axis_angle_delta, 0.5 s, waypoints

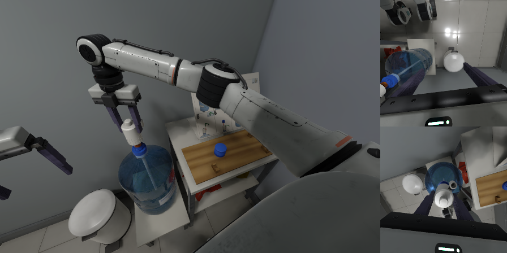R 562 -24 186, 0 0 -100, -56 -83 0, 56. L 504 248 155, 0 0 -100, 0 100 0, 128. Base. Head -30 41. Camera 143 -42 508, 65 -37 -66, -50 -87 0

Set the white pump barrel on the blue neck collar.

right position: -0.1 0.0 -1.5; rotation: 0.14 0.48 -0.86 0.1; gripper: 4.9
left position: 0.0 0.0 0.0
base: 0.0 0.0 0.0
head: 0.1 0.0
